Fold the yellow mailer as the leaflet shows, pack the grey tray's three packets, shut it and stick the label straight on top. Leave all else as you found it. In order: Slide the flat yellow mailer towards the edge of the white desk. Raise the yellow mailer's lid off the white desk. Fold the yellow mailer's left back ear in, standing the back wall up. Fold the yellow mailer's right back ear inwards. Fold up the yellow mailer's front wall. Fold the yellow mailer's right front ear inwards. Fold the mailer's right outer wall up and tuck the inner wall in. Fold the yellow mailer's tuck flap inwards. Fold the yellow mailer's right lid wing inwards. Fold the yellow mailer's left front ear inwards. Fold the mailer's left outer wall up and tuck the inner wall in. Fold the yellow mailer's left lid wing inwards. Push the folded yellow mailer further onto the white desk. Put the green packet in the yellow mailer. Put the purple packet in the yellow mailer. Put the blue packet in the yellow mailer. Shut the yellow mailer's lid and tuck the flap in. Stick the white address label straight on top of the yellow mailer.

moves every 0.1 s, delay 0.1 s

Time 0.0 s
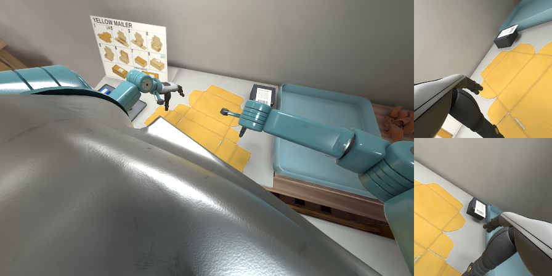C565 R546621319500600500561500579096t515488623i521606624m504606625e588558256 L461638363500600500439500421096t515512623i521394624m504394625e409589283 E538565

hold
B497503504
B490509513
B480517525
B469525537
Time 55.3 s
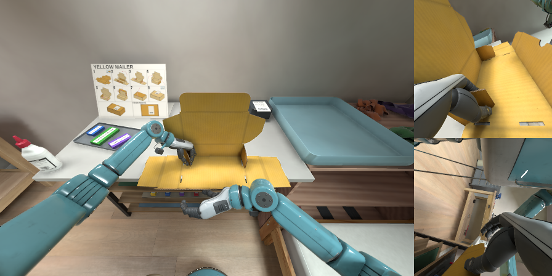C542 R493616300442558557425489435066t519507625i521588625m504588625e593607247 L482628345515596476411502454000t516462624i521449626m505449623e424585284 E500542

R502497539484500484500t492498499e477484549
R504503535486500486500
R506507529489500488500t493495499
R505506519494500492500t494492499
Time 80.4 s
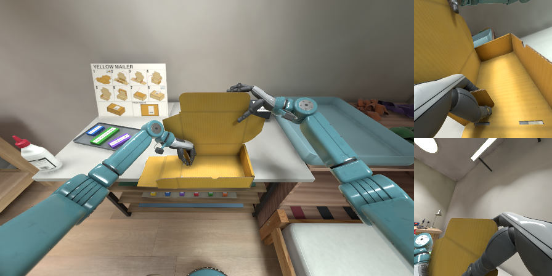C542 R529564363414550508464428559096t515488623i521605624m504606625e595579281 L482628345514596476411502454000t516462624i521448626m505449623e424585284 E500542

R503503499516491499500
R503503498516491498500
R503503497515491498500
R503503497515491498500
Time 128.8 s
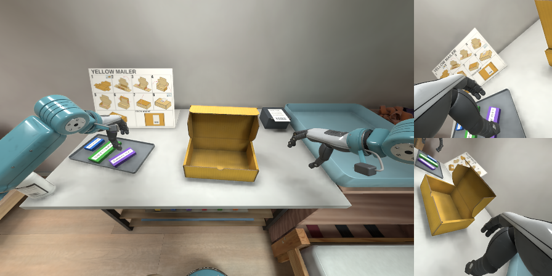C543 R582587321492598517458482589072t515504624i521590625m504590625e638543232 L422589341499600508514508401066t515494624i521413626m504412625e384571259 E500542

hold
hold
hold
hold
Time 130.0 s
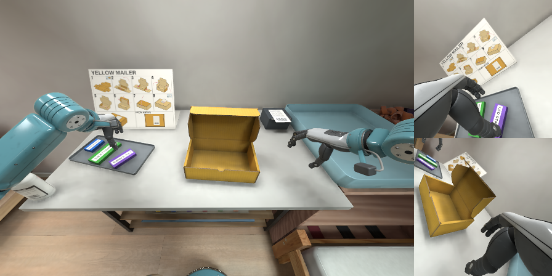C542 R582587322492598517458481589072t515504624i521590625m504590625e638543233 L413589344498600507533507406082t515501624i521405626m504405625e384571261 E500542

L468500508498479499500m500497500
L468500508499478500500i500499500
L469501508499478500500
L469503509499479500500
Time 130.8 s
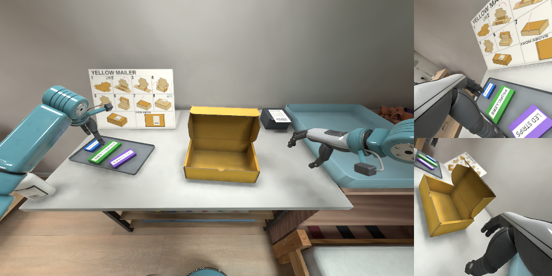C542 R582587322492598517458481589072t515504624i521590625m504590625e638543233 L388594350499600501580502441089t515505624i521401626m504402625e388570268 E500542

L468537508499479499500
L471537508499480500500
L482524505500487500500
L494509502
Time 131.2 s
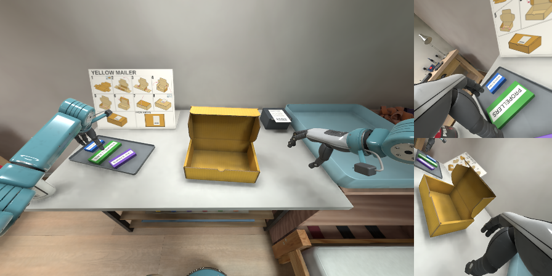C542 R582587322492598517458481589072t515504624i521590625m504590625e638543233 L375609353500600499595499468089t515505624i521401626m504402625e395573273 E500542

hold
hold
hold
L498513500t500495500i500504500m500505500
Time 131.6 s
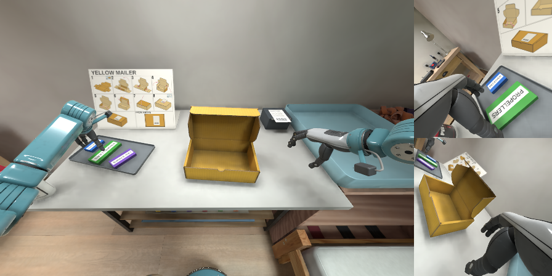C542 R582587322492598517458481589072t515504624i521590625m504590625e638543233 L375610353500600500595500468089t515505624i521401626m504402625e395573273 E500542

L497526500500499500500
L497530500t500495500m500505500e503506498
L498525501t500499500i500499500m500501500e502505499
L499520500t500494500i500503500m500502500
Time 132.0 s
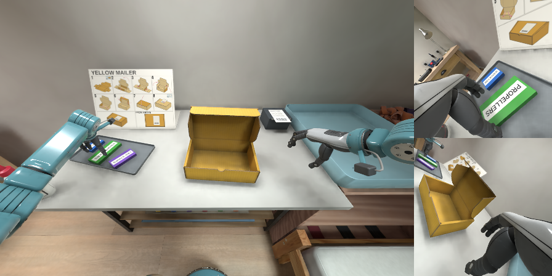C542 R582587322492598517458481589072t515504624i521590625m504590625e638543233 L374619353500600500595500469079t515500624i521406626m504407625e396575272 E500542

L501518500t500499500i500501500m500501500
L500514500t500497500
L500510500t500502500i500501500
L500505500
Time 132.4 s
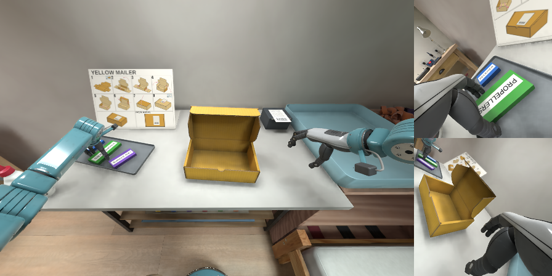C542 R582587322492598517458481589072t515504624i521590625m504590625e638543233 L373626353500600500595500469075t515497624i521407626m504408625e397578272 E500542

L500502500
hold
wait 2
Lt500495500i500503500m500505500
hold
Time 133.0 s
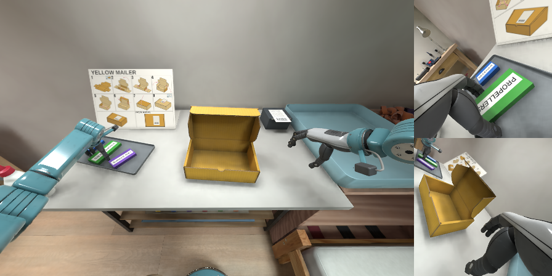C542 R582587322492598517458481589072t515504624i521590625m504590625e638543233 L373627353500600500595500469076t515499624i521408626m504408625e397578272 E500542

Li500503500m500505500
Lt500496500i500503500m500505500
Lt500496500i500503500m500505500
Lt500496500i500504500m500505500
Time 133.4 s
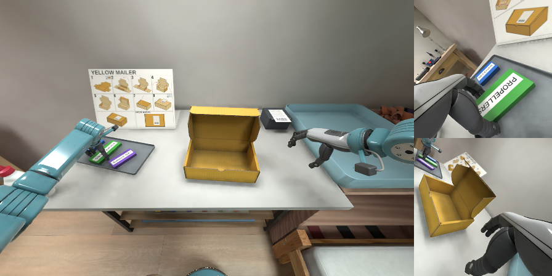C542 R582587322492598517458481589072t515504624i521590625m504590625e638543233 L373627353500600500595500469066t515494624i521411626m504414625e397578272 E500542

Lt500501500i500504500m500499500
Li500504500m500499500
Li500499500
Lt500495500i500500499m500502500
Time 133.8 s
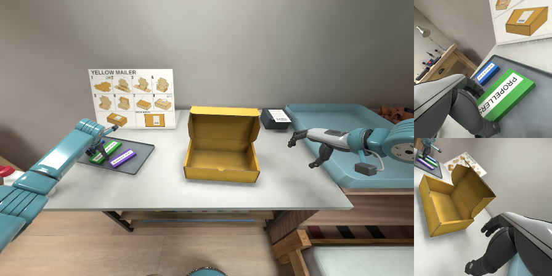C542 R582587322492598517458481589072t515504624i521590625m504590625e638543233 L373627353500600500595500469064t515494624i521415626m504415625e397578272 E500542

Lt500490500i500503500m500504500
Lt500488500i500506500m500505500
Li500506500m500504499
Lt500490499i500507500m500506499
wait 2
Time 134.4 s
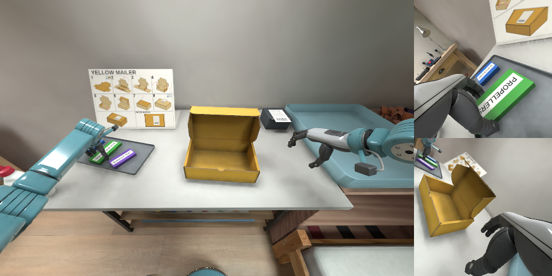C542 R582587322492598517458481589072t515504624i521590625m504590625e638543233 L373627353500600500595500469060t515491624i521416625m504416625e397578272 E500542

Lt500489500
hold
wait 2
L500480500
L500462500
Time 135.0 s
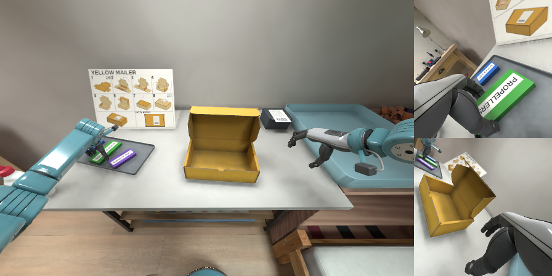C542 R582587322492598517458481589072t515504624i521590625m504590625e638543233 L374624353500600500595500469060t515491625i521416626m504416625e397577272 E500542

L500460500
L502470499500501500500
L510479495500504500500
L519486488500508499500
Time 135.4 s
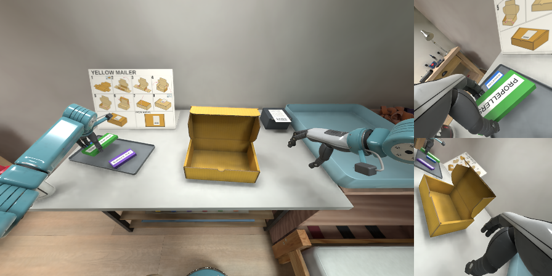C542 R582587322492598517458481589072t515504624i521590625m504590625e638543233 L374611353500600500595500468060t515491625i521416626m504416625e394574272 E500542

L531490481501514499500e484504478
L541491477501518498500
L547493474501521498500
L550495475501522497500
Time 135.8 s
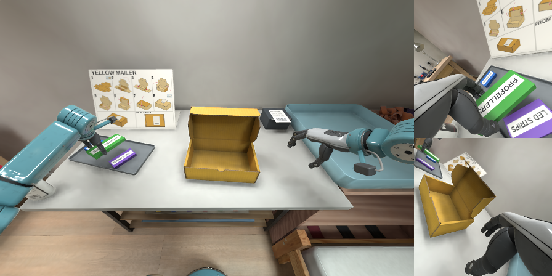C542 R582587322492598517458481589072t515504624i521590625m504590625e638543233 L389607345501600502585500448060t515491625i521416626m504416625e389576264 E500542

L551496475500522497500
L552496476500522497500
L552496477500522497500e497502493
L553497480500521498500e500503498
